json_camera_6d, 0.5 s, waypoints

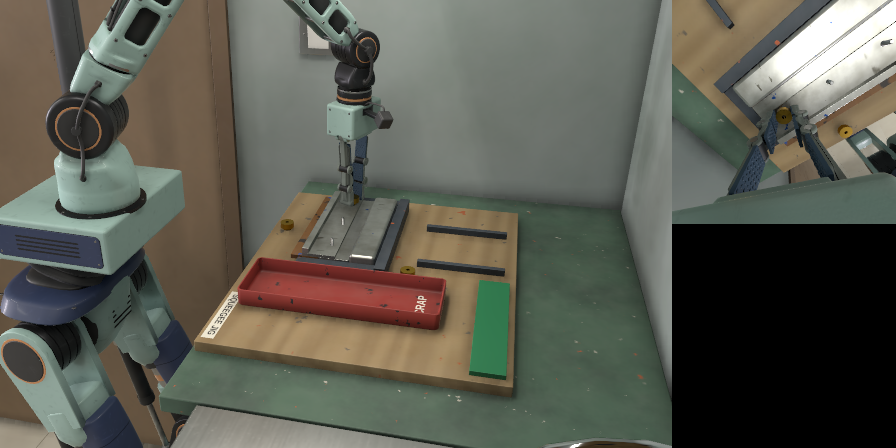R 32 -63 1407, -1 90 45, -57 36 -73, 25. Base. Camera 644, 0 -90 -44
{"arm": {"position": [0.032, -0.063, 1.407], "rotation": [0.819, 0.260, -0.512, -0.574, 0.362, -0.734], "gripper": 0.025}, "base": [0.000, 0.000, 0.000]}

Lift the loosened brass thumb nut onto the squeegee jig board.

{"arm": {"position": [0.032, -0.069, 1.404], "rotation": [0.895, -0.196, 0.400, 0.445, 0.402, -0.800], "gripper": 0.015}, "base": [0.000, 0.000, 0.000]}
